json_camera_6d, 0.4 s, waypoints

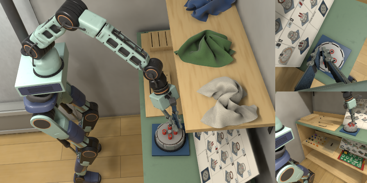R 160 140 1329, 37 79 49, -73 57 -37, 9. Base. Camera 2109, -9 -63 -77
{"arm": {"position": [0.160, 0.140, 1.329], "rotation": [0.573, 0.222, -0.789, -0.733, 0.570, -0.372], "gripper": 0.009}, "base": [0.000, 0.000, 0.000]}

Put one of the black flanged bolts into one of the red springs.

{"arm": {"position": [0.158, 0.142, 1.332], "rotation": [0.578, 0.224, -0.784, -0.734, 0.563, -0.380], "gripper": 0.000}, "base": [0.000, 0.000, 0.000]}
